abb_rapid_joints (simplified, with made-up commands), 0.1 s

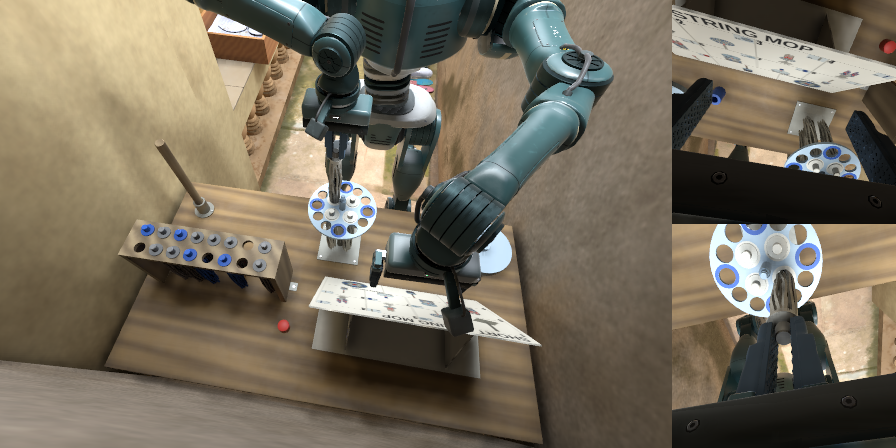R joints 122 33 -110 117 -66 78 -103, 364 -100 383, -2 0 -100, 0 -100 0, 12. L joints 98 2 -93 39 -84 95 -142, 608 58 373, 0 1 -100, 1 -100 -1, 110. Torso joints 508. Base. Camera 778 -46 841, -48 -6 -87, -15 99 2
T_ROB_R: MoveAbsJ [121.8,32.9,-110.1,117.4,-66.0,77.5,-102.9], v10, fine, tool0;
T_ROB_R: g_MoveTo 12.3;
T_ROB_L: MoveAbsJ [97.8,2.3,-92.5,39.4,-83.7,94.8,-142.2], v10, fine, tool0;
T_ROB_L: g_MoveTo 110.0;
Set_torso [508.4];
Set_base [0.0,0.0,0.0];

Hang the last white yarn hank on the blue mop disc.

T_ROB_R: MoveAbsJ [117.2,31.9,-114.4,119.3,-72.8,71.7,-100.3], v300, fine, tool0;
T_ROB_R: g_MoveTo 0.3;
T_ROB_L: MoveAbsJ [97.8,2.3,-92.5,39.3,-83.7,94.8,-142.3], v10, fine, tool0;
Set_base [-0.1,0.0,0.0];
